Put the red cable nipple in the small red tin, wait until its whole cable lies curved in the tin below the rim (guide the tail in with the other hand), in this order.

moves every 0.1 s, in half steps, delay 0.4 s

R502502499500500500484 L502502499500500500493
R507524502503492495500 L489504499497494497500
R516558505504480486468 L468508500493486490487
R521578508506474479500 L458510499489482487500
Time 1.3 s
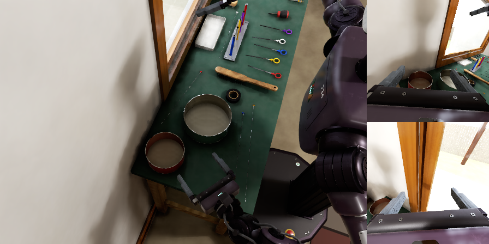C562 R508669446409539489481481596110e618683493 L510719330446515583584495555110e622717256

R522584510506472479461 L456512499489480487492
R520590510506470479500 L454514500489480485500
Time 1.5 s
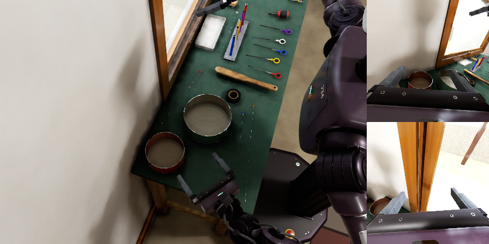C562 R508670446409540488479481596110e618683493 L510719330446515583583495555110e622717256

R520594510506470479476 L456514499489480485494
R520596510506472479500 L457512497489480487500
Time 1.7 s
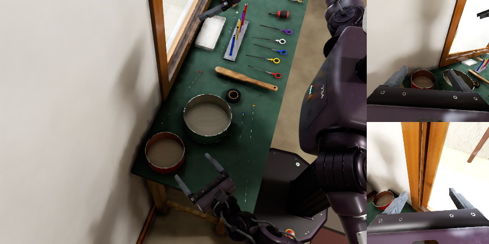C562 R509675446412544483473481594102e623682493 L507720330443519580580494559098e619718255

R520600510506472479488 L459512496489480487494
R518602511507474481500 L460512498489480485500
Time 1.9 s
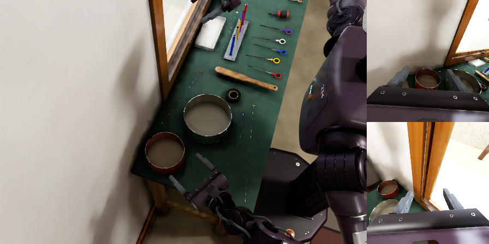C562 R511684447418552476461481590073e629679493 L502721330438525574575492565090e614718253

R516602510507476481492 L460512498489480485493
R516604510505478482500 L460510498488480487500
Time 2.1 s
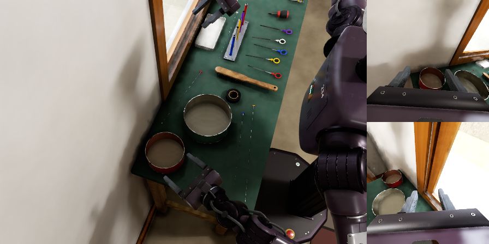C562 R513697449428561466447483583049e632678493 L495723330434534567568490572084e607718251

R514604510505480484497 L460510498489480487494
R511598509504482486500 L461510498489482487500
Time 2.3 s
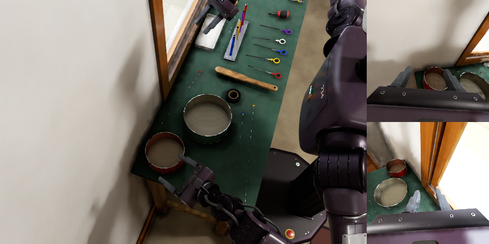C562 R515708450437567460437486577037e630680493 L490724330431540560562490578078e601717248

R509590508503484489500 L465510496489484487500e415450496
R509588508503488491500 L467510494489482487494e421484515
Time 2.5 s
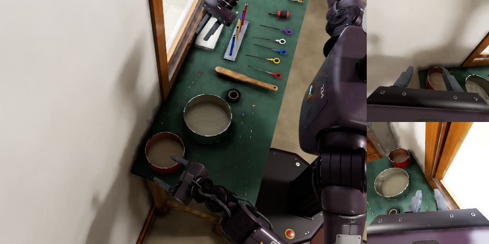C562 R517720451446572456430489570029e628684493 L485725330429547553555490583071e592714246

R507590508506490492500 L466510492489482487500e425516535
R502592508504490492500 L465510495489482487493
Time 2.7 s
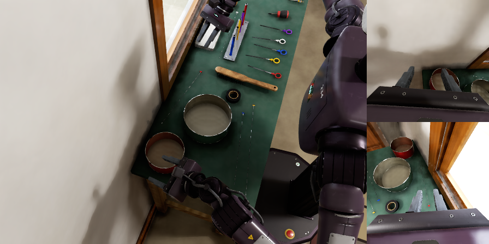C562 R518729452452575454425492566026e624688492 L482726330428551547550491586065e583709244

R498590507502490493497 L461512498489480487500
R496584508502492493500 L460510500489480487493
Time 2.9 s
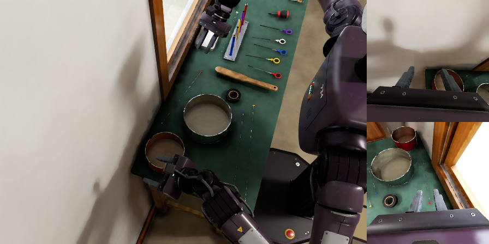C562 R518739453458577452421495561026e621692492 L477727330428557540544492589065e574703243

R496576508503494495500 L460508500489482487500e420506564
R497564505503496497500 L464506499489484487500e427488553
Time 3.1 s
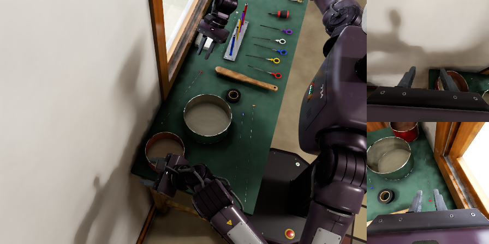C562 R519751454464580452417497556026e619695491 L472728329429564531535494593053e566705246

R499534503 L480504498494490494500
R500508500
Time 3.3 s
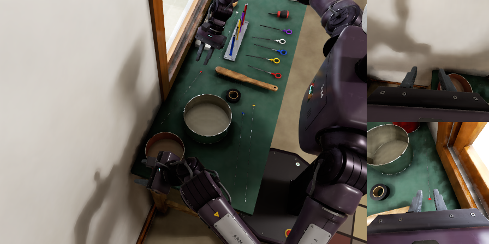C562 R518759455467580451416498554026e615699489 L469730329430567524529495596052e557708252

hold
hold
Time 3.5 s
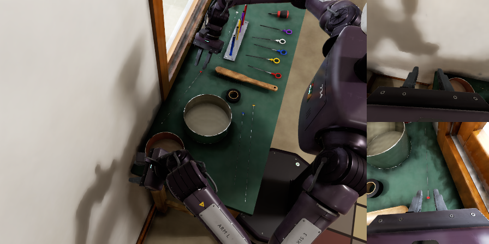C562 R518769456471582450414500551026e612702488 L463731329433573515521499598045e549709259

hold
L500502500
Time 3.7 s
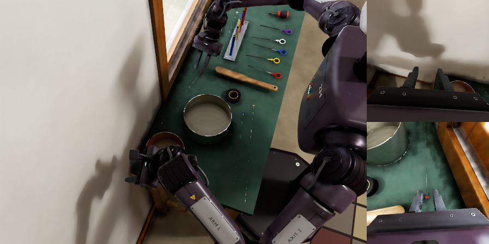C562 R517772457471582451414500551023e611704487 L461731329434574512518500598045e544708262

R502502499
hold
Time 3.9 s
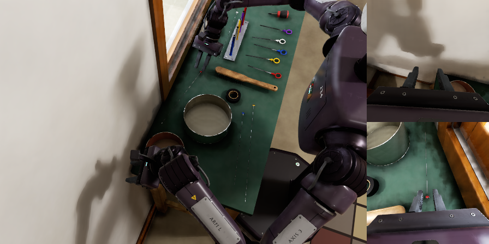C562 R517772456471582451414500551023e611704487 L461731329434574512518500598045e544708262

hold
hold
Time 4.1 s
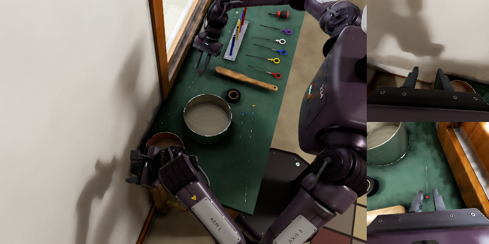C562 R517772456471582451414500551023e611704487 L461731329434574512518500598045e544708262

hold
hold
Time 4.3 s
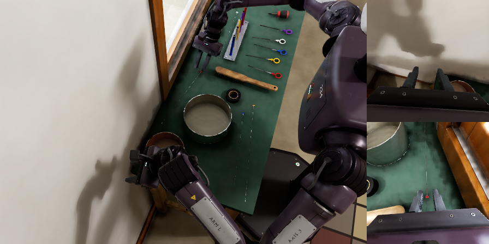C562 R517772456471582451414500551023e611704487 L461731329434574512518500598045e544708263

L503502497
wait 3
R503504497
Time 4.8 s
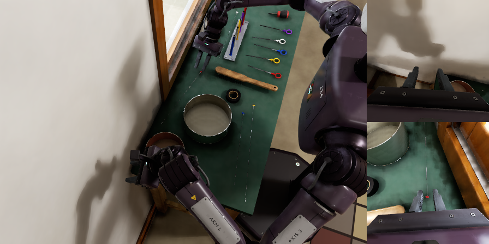C562 R517772456471582451414500551023e611704487 L461731329434574512518500598045e544708263

R505508496500504500497
R505510496500506500500
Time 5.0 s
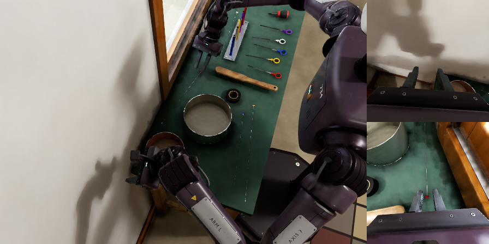C562 R517772456471582451414500551023e611704487 L461731329434574512518500598045e545708262

R506510498
R505510496500502500500
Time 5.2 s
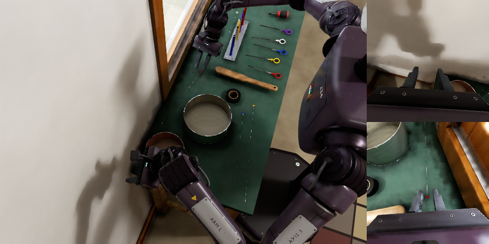C562 R517772456471582451414500551023e611704487 L461731329434574512518500598045e545708262

R503512497500502500500 L502502499
R503512497
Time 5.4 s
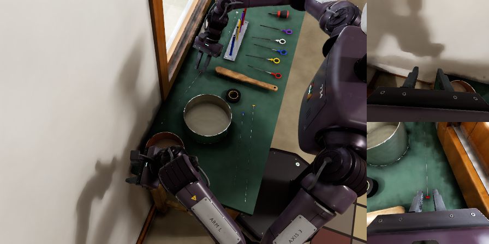C562 R518773456470582451415500552023e611704487 L461731329434574512518500598045e545708262

R502512499
R502512499
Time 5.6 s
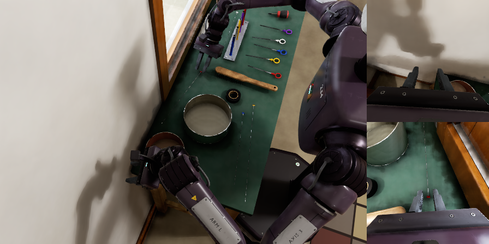C562 R518774456469582452416500553022e612704487 L461731329434574512518500598045e545708262

R502512499
R502512499
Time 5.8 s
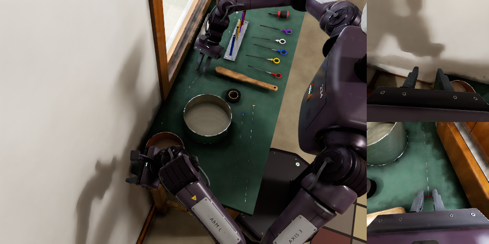C562 R518775456469582452416500554020e612704487 L461731329434574512518500598045e545708262

R502512499
R502500499
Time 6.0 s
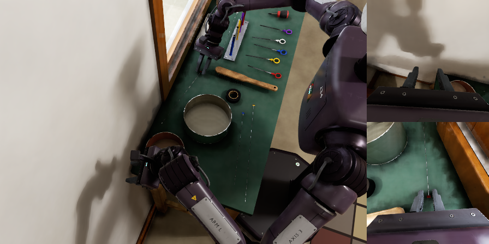C562 R518776456469582452416500554020e612705487 L461731329434574512518500598045e545708262

hold
hold
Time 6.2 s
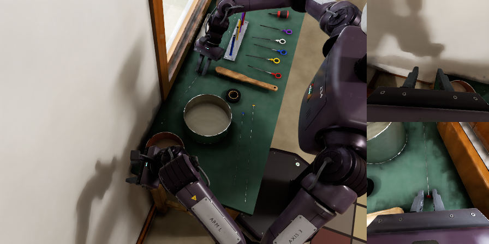C562 R518777456469582452416500554020e612705486 L461731329434574512518500598045e545708262

hold
hold
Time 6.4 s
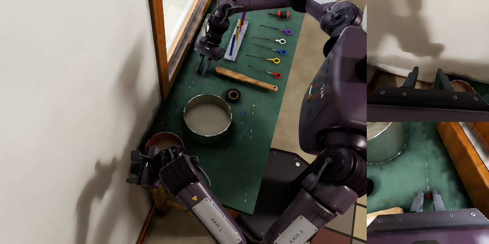C562 R518777456469582452416500554020e612705486 L462731328434574512518500598045e545708262

hold
R502500499500500500480
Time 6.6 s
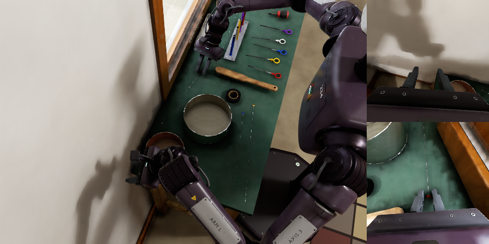C562 R518777456469582452416500554020e612705486 L461731329434574512518500598045e545708262

hold
hold
